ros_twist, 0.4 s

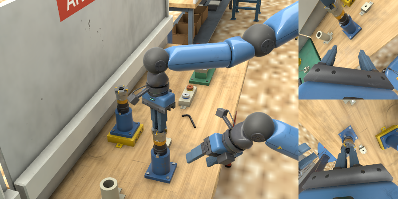R 675 46 200, -1 0 -100, 81 -59 -1, 14. L 546 139 151, 63 -24 -74, -76 -41 -51, 68. Camera 563 915 849, 13 -83 -53, -99 -13 -5

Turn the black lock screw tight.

right_twist: {linear: {x: 0.000, y: 0.000, z: 0.000}, angular: {x: 0.00, y: 0.00, z: 0.00}}
right_gripper: {position: 0.025}
left_twist: {linear: {x: 0.000, y: 0.000, z: 0.000}, angular: {x: 0.00, y: 0.00, z: 0.00}}
left_gripper: {position: 0.068}
